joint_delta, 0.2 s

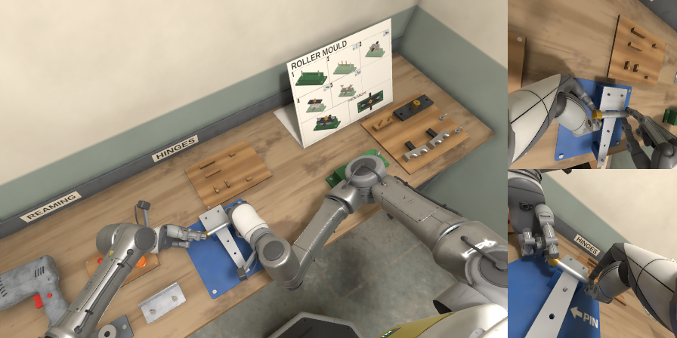R joints 56 25 -86 120 -6 -106 101, 557 26 63, 42 -2 -91, 91 -4 42, 3, tips 16 37 134, 17 64 135, 7 48 68, -11 45 61. L joints 62 60 -72 102 117 -54 80, 569 122 58, -54 -80 -28, -48 2 88, 9, tips 15 -32 134, 17 -67 136, 7 -47 80, -11 -44 71. Torso joints 721. Camera 252 183 935, 41 -30 -86, -57 -82 2

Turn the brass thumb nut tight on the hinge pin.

R500500499499500501500497t504534484i506469484m500501500r500501499 L495528483560426582507491t503469488i505529486m500500497r500500497 T501
